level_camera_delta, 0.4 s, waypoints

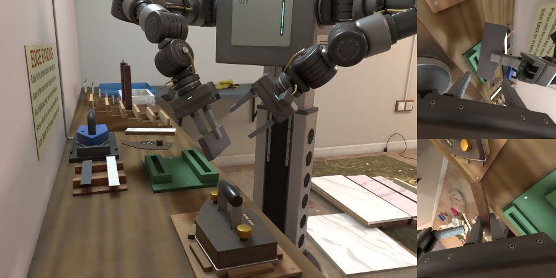R 13 223 840, 45 88 -16, -84 48 26, 16. L 89 187 854, -70 66 29, -61 -76 25, 68. Camera 367, 0 26 96, 100 -1 0

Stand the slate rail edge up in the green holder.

R386534574504451531484 L472464537481500452500
